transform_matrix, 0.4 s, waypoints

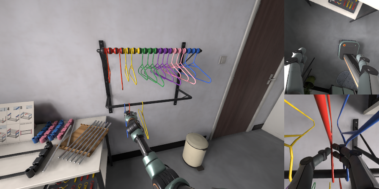R 815 -323 166, 94 -30 -16, 30 95 0, 2, tips 0 -10 146, 12 9 147, -12 9 147. L 349 400 353, 0 0 -100, 0 -100 0, 126, tips 0 75 145, 12 -74 147, -12 -74 147. Base. Head -30 23. Camera 133 -45 642, 80 -46 -39, -50 -87 0
right matrix: -0.153 0.301 0.941 0.815 0.046 0.954 -0.297 -0.323 -0.987 -0.003 -0.160 0.166; gripper: 0.002; thumb: 0.000 -0.010 0.146; index: 0.012 0.009 0.147; middle: -0.012 0.009 0.147
left matrix: 1.000 0.001 -0.003 0.349 0.001 -1.000 -0.004 0.400 -0.003 0.004 -1.000 0.353; gripper: 0.126; thumb: 0.000 0.075 0.145; index: 0.012 -0.074 0.147; middle: -0.012 -0.074 0.147
base: 0.000 0.000 0.000
head: -0.525 0.402

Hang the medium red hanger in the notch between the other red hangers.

right matrix: -0.154 0.301 0.941 0.813 0.045 0.954 -0.297 -0.323 -0.987 -0.003 -0.160 0.173; gripper: 0.000; thumb: 0.000 -0.002 0.143; index: 0.012 0.005 0.145; middle: -0.012 0.004 0.145
left matrix: 1.000 0.001 -0.004 0.349 0.001 -1.000 -0.004 0.400 -0.004 0.004 -1.000 0.353
